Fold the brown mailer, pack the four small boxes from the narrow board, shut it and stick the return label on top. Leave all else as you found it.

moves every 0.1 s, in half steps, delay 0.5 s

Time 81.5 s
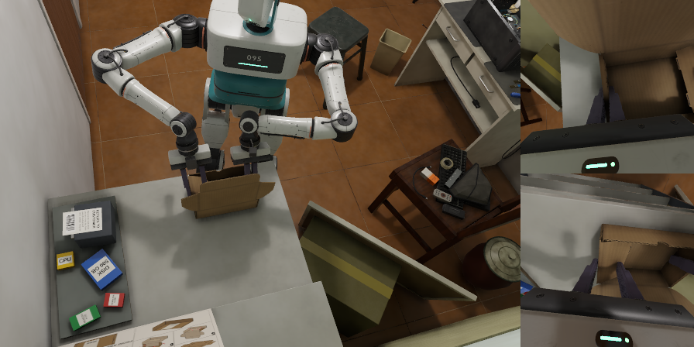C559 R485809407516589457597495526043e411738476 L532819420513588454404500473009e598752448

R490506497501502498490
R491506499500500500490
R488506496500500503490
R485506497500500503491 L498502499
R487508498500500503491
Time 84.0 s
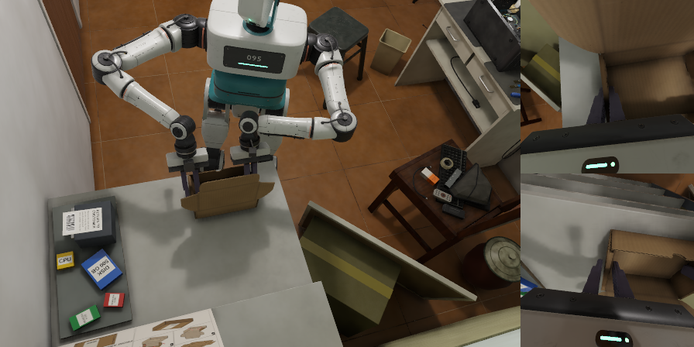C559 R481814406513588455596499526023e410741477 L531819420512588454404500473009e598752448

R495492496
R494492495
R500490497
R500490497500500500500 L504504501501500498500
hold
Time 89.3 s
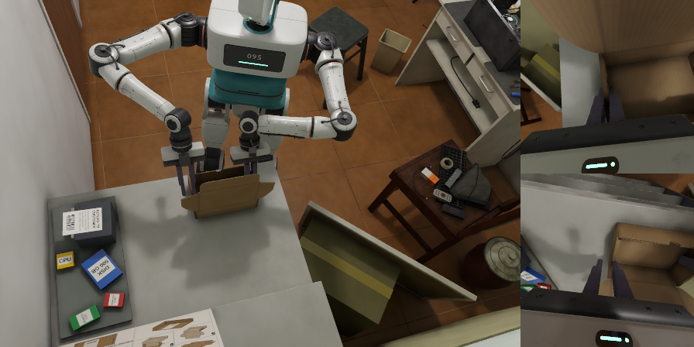C559 R478804405513588454596499526022e408737480 L532819420513588454404500473009e598751448

hold
hold
hold
hold
R501500498
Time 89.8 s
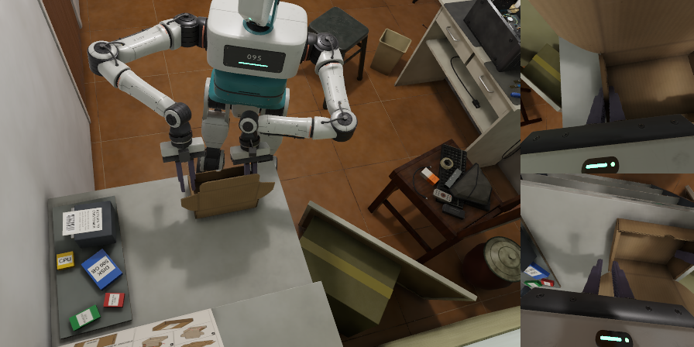C559 R477797406512589456597500526022e409734480 L532819420513588454404500473009e598751448

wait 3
R486494475492476494478
R470484453485450489500
R459482448482442487500
R462480447482442487500
R463480448482444487500
R463480448482444487500
R477484436484452488500
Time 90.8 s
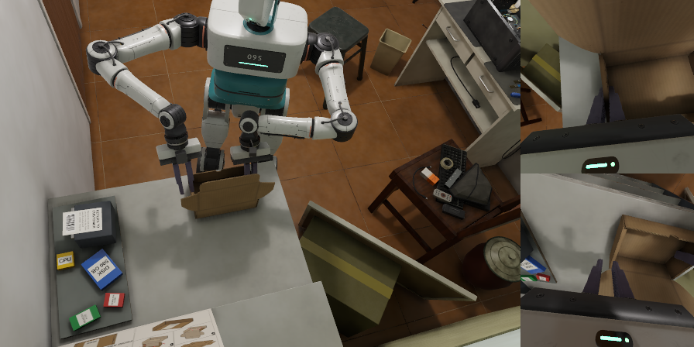C559 R476796402520587454593499538022e407735481 L532819420512588454404500474009e598751448

R499490423486466492500
R527500418492480497500
R549508422
R570516462
R581518517
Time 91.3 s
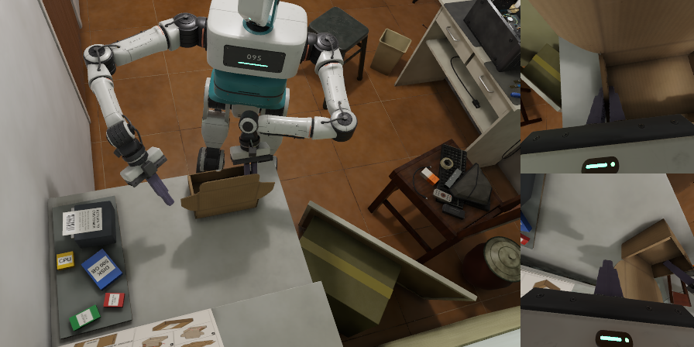C559 R465791387553575461560498580000e403743485 L531819420512588454404500473009e598751448

R552514551
R509506559
R485502558
R480502557
R485506558
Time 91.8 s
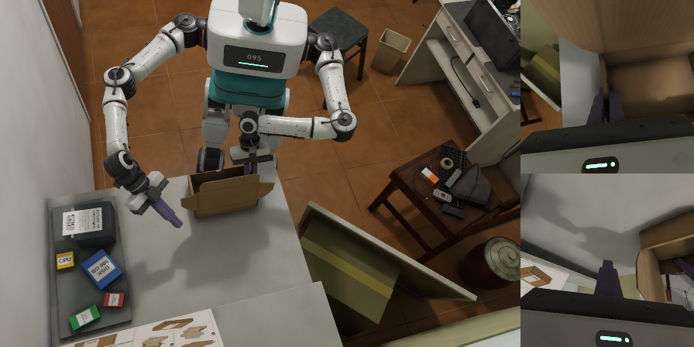C559 R477792372560572466549500587000e421747468 L531819420512588454404500474009e598751448

R491512560
R507510555
R527504547
R543494529
R554492515
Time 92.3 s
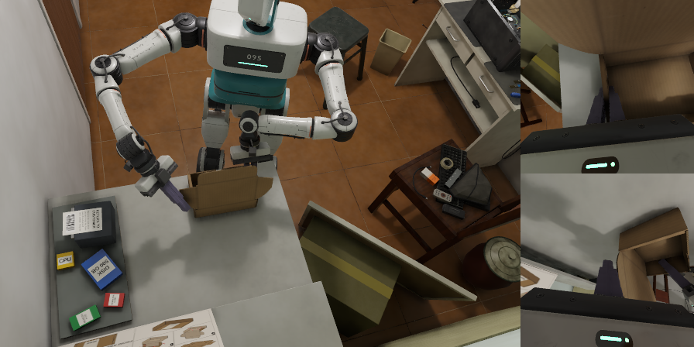C559 R478793387560572464550502586000e408747479 L531819420512588454403500475009e598751448

R554490500
R545492496
R506500499
R460508508
R432508508
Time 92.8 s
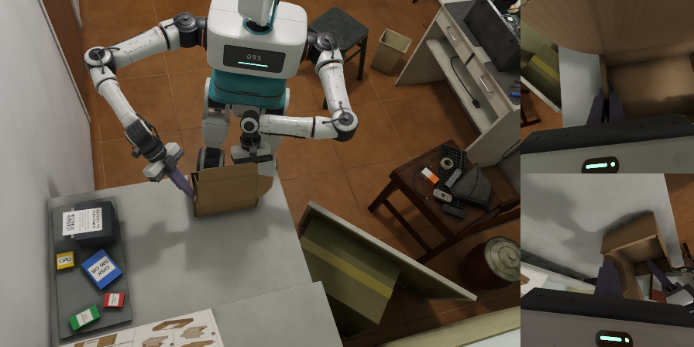C559 R483794399559572464551502586000e402747486 L532819420511588454403499475009e599751449

R427504501
R430498491 L500502500
R433492483
R455464487493492512500
R484428495485480531500
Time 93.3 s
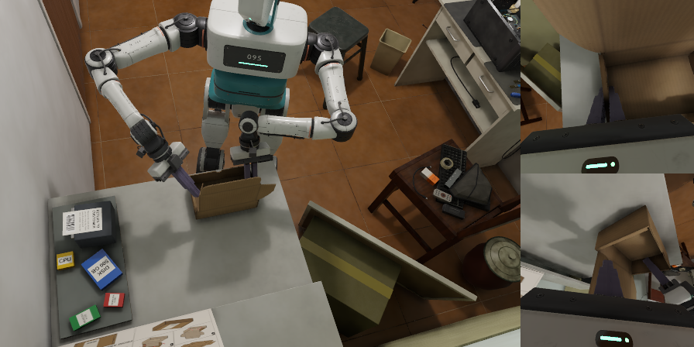C559 R484794400560572465550501587000e403747485 L532819420513588454404500473009e598751448

R508404499480474540500e521440471
R518400499479474542500e528432468 Le500506500
R528408498481474543500
R543416502484472543500
R562426500485472541500
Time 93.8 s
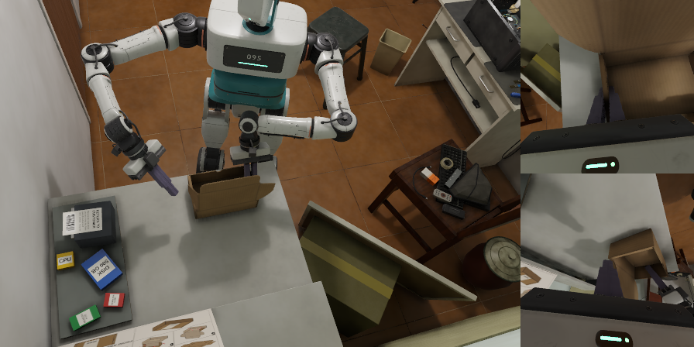C559 R468789398557574465545507589000e400747490 L532819420513588454404500473009e598751448

R575440503487474538500
R583450501490476535500
R589456501490476535500
R592476496492480529500
R592500493493484522500
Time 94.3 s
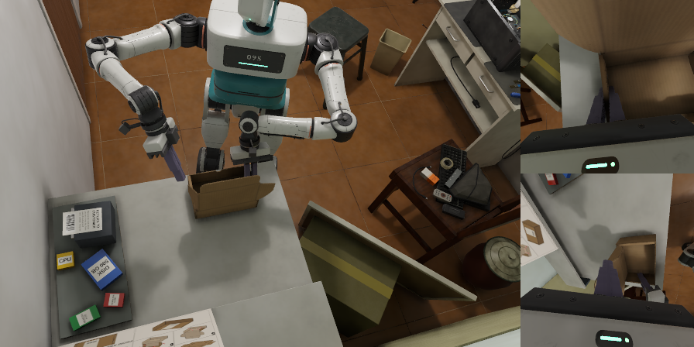C559 R476763398534587463512535593000e409730481 L532819420512588454404500473009e598752448

R565508493495490514500
R527504497
hold
hold
hold
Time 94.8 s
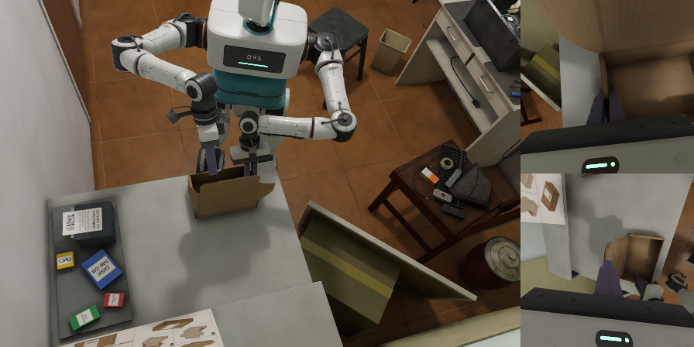C559 R503753397512591460478542588000e437714466 L532819420512588454404500473009e598752448

hold
hold
R498500499
hold
hold
R501512496
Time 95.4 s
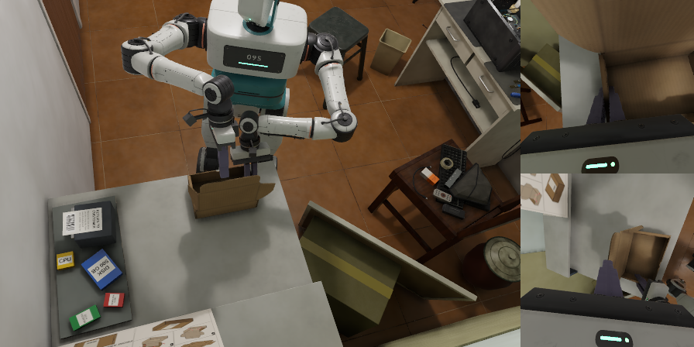C559 R506754396511591459476542587000e439714465 L532819420512588454404500473009e598752449

R501524491
R501528491
R502522497
R497514515e486498505
R491512533
R487516542
R487520542
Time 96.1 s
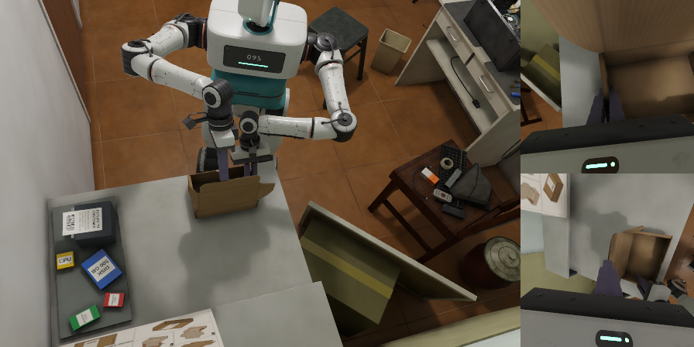C559 R506757395511591459476542587000e439715465 L532819420512588454404500473009e598752449

R487524542
R488530541
R490540535
R491550526
R495562514
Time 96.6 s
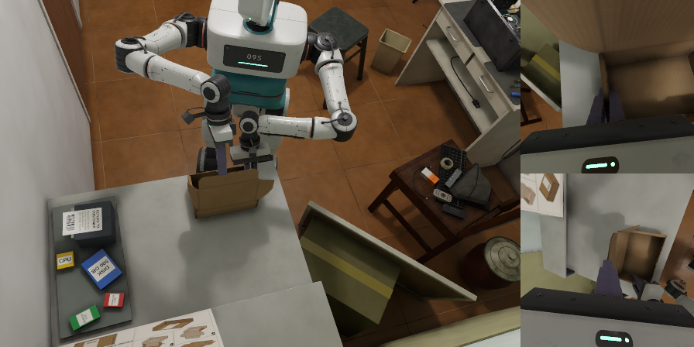C559 R504758402512590458476544587000e434715467 L532819420512588454404500473009e598752449

R499566502
R502556494
R503548490
R505544484
R505538479
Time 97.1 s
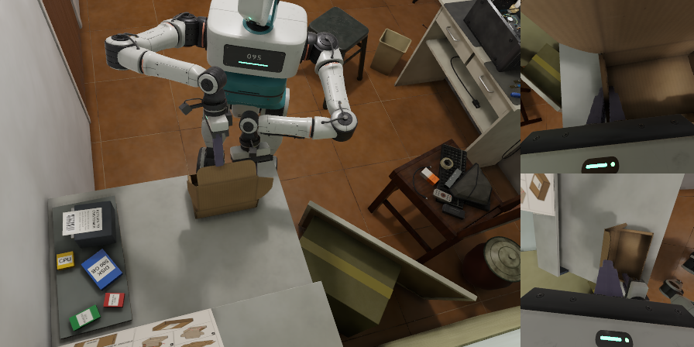C559 R501764411512590457476544586000e427717471 L532819420512588454404500473009e598752449

R505530479
R503518482
R494488501
R485460521e484474518
R465458534
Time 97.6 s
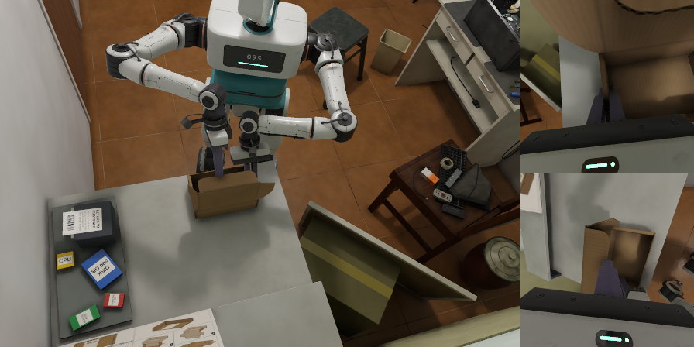C559 R502777409512591459476543587000e426723468 L532819420512588454404500473009e598752449

R452474539501504498530
R443498530503522490500
R440514521505542479500
R439522515506552475500
R439522515506556475500
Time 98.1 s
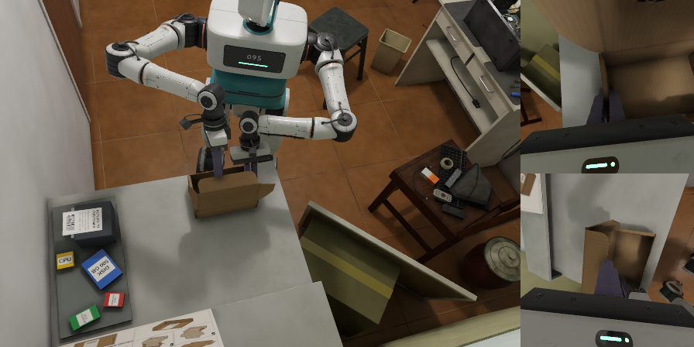C559 R501774410512590459476543587000e426722469 L532819420512588454404500473009e598752449

R439524515506556475500
R442524512504554474500
R458526504504554474500
R481528496506554472500e487512515
R502530487506552472500
